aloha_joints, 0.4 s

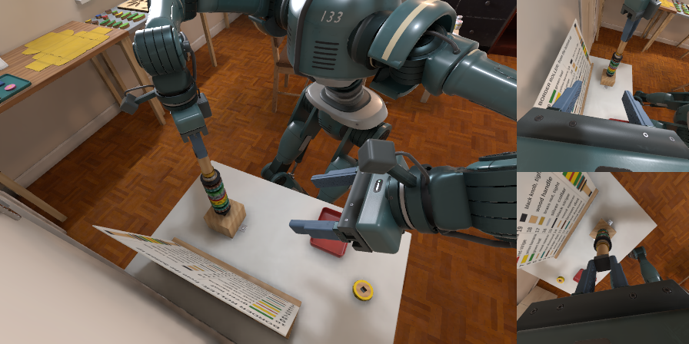R joints 107 -1 -96 65 -72 92 -103, 489 60 348, 0 0 -100, -20 -98 0, 25. L joints 65 89 -49 104 133 -70 130, 429 332 409, 35 -71 -61, -90 -44 -1, 74. Torso joints 375. Base. Camera 580 454 728, -31 -53 -79, -80 59 -8
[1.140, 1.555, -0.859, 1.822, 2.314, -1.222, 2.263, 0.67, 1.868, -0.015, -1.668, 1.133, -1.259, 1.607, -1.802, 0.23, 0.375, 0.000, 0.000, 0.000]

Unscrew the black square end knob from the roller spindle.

[1.141, 1.554, -0.858, 1.821, 2.313, -1.225, 2.265, 0.67, 1.839, -0.017, -1.622, 1.130, -1.308, 1.642, -2.649, 0.15, 0.374, 0.000, 0.000, 0.000]
